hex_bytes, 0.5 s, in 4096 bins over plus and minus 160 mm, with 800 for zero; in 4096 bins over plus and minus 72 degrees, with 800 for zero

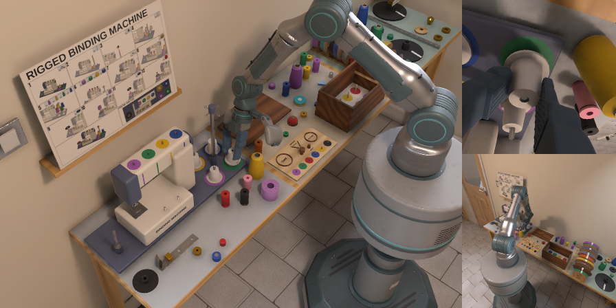R 19 1270 1156, -14 93 -33, 74 -12 -66, 30. Base. Camera 1341, 0 74 68, 100 0 0

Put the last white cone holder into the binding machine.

83B7EA89C8008008008A4800800800
